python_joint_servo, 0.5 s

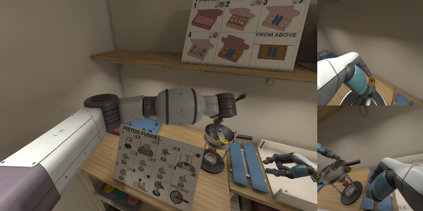R joints 57 100 -80 119 17 1 125, 518 -445 175, 27 71 -65, 93 -36 0, 10, tips 21 37 153, 23 80 154, 8 54 93. L joints 92 8 -87 94 36 -85 129, 726 -250 268, 25 -46 -85, -86 -51 2, 13, tips 21 -34 153, 23 -82 155, 8 -54 93. Torso joints 553. Base. Camera 138 10 696, 85 9 -52, 10 -99 0
right.servo_j([1.002, 1.738, -1.400, 2.080, 0.293, 0.016, 2.178])
right.gripper.move(0.010)
right.move_thumb(0.021, 0.037, 0.153)
right.move_index(0.023, 0.080, 0.154)
right.move_middle(0.008, 0.054, 0.093)
left.servo_j([1.609, 0.143, -1.525, 1.640, 0.635, -1.480, 2.247])
left.gripper.move(0.013)
left.move_thumb(0.021, -0.034, 0.153)
left.move_index(0.023, -0.082, 0.155)
left.move_middle(0.008, -0.054, 0.093)
torso.move(0.553)
base.move(0.000, 0.000, 0.000)

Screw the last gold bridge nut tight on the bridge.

right.servo_j([1.006, 1.741, -1.401, 2.080, 0.293, 0.018, 2.178])
right.move_thumb(0.021, 0.036, 0.153)
left.servo_j([1.609, 0.051, -1.525, 1.576, 0.617, -1.687, 2.411])
left.move_thumb(0.021, -0.035, 0.153)
left.move_index(0.022, -0.082, 0.155)
torso.move(0.552)
